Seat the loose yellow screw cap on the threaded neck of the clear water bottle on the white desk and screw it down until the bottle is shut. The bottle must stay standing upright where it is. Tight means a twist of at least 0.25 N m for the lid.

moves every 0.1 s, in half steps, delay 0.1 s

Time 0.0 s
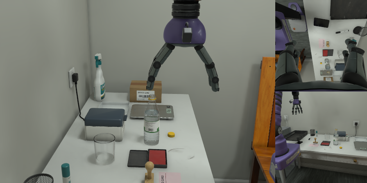C518 R526543416500600500400500506126t518426647i518574647m482574647r482426647e609479421

hold
R501502514502494500500t500506500i500494500m500494500r500506500
R502506535502484500500t500512500i500489500m500489500r500511500
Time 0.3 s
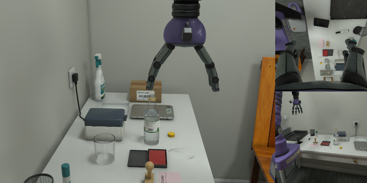C518 R526544417500600501400500505126t518428647i518572647m482572647r482428647e609479421

R503514562504474499500t500511500i500489500m500489500r500511500
R505522584506464499500t500509499i500490499m500490499r500510499
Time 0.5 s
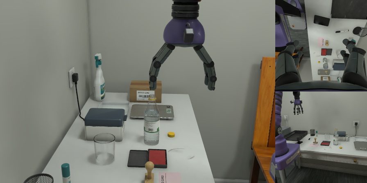C518 R527544421500600501400500498114t518435647i518565647m482565647r482435647e610479422

R507528597506458501500t500506500i500489500m500489500r500511500
R509532605508454503500t500505500i500489500m500489500r500511500
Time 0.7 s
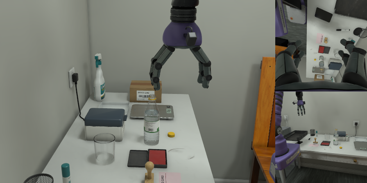C518 R527548435499600504402500479100t518442647i518557647m482557647r482443647e610479426

R509536609508452503500t500505500i500488500m500488500r500512500
R509538607508450503500t500507500i500489500m500489500r500511500
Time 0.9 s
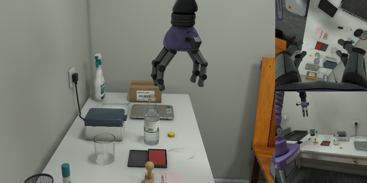C518 R528552447497600506408500461090t518445647i518550647m482550647r482450647e611479429

R509542605508450503500t500508500i500496500m500496500r500504500
R512544604508450503500t500508500i500495500m500495500r500505500
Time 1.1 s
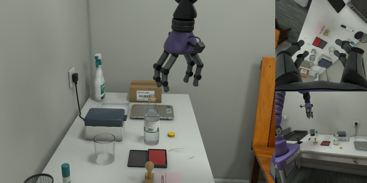C518 R529556456495600508415500448081t518448647i518545647m482545647r482455647e611479431

R512548604507450505500t500509500i500497500m500497500r500503500
R512550602505450507500t500501500i500492499m500492499r500508499
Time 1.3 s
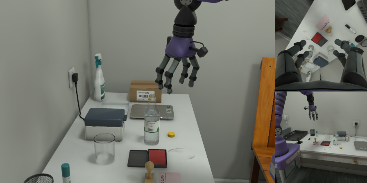C518 R530562470491599509429500429072t518455647i518543647m482543647r482457647e611479437

R514550600505450507500t500510499i500478496m500478496r500522496e493510537
R513552598505452507500t500501500i500501500m500501500r500499500
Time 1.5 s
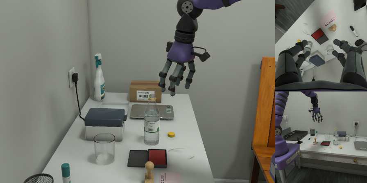C518 R531567479488599508440499420068t518456647i518539646m482539646r482461646e611480439

R513556596505452507500t500501500i500507501m500507501r500493501
R515560598505450507500
